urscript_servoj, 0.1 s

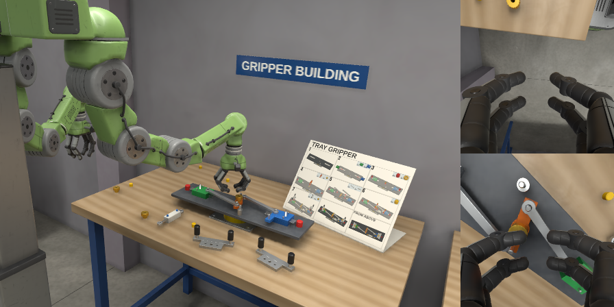R joints 5 20 35 48 134 129 -7, 601 -244 961, 0 0 -100, -71 70 0, 22, tips 19 -19 131, 18 19 130, -18 19 131, -18 -19 131. L joints 30 -11 56 73 105 164 80, 428 397 1009, 0 0 -100, -100 -9 0, 30, tips 19 23 146, 18 -23 146, -18 -23 146, -18 23 147. Torso joints 821. Base. Camera -476 -915 1534, 80 51 -32, 55 -84 4
servoj([0.0908, 0.3450, 0.6147, 0.8343, 2.3372, 2.2501, -0.1185]) # right
rq_move(211) # right
set_thumb([0.019, -0.019, 0.131]) # right
set_index([0.018, 0.019, 0.130]) # right
set_middle([-0.018, 0.019, 0.131]) # right
set_ring([-0.018, -0.019, 0.131]) # right
servoj([0.5238, -0.1887, 0.9762, 1.2771, 1.8375, 2.8705, 1.4029]) # left
rq_move(195) # left
set_thumb([0.019, 0.023, 0.146]) # left
set_index([0.018, -0.023, 0.146]) # left
set_middle([-0.018, -0.023, 0.146]) # left
set_ring([-0.018, 0.023, 0.147]) # left
set_torso([0.821])
set_base([0.000, 0.000, 0.0000])

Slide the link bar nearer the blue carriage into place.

servoj([0.1093, 0.3799, 0.5600, 0.8554, 2.3357, 2.2519, 0.1504]) # right
set_middle([-0.018, 0.019, 0.130]) # right
servoj([0.5240, -0.1898, 0.9771, 1.2773, 1.8372, 2.8707, 1.4024]) # left
rq_move(196) # left
set_ring([-0.018, 0.022, 0.146]) # left
set_base([0.000, 0.000, 0.0002])
